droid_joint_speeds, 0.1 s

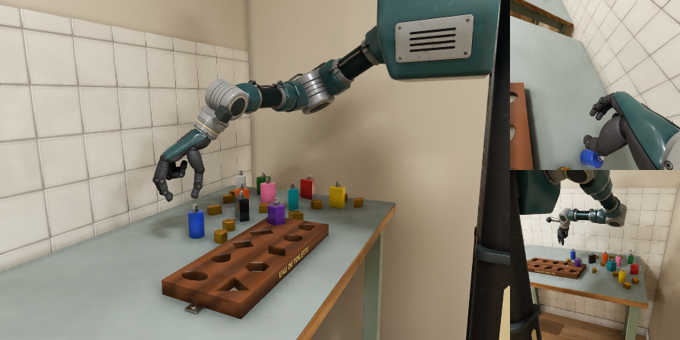R joints 61 17 -86 97 36 -61 45, 501 144 127, 1 0 -100, 75 66 1, 37, tips 15 20 124, 24 73 126, 6 73 125, -10 40 66, -22 39 60. Torso joints 844. Base. Camera -20 734 316, 49 -85 -18, -87 -49 -3

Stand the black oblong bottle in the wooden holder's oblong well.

[0.00, 0.72, 0.05, 0.39, 0.36, 0.30, -0.49, 0.61, 0.000, 0.000, 0.000, 0.000, 0.000, 0.000, 0.000, 0.000, 0.000, 0.000, 0.000, 0.000, 0.000, 0.000, 0.000, -0.003, 0.000, 0.000, 0.00]
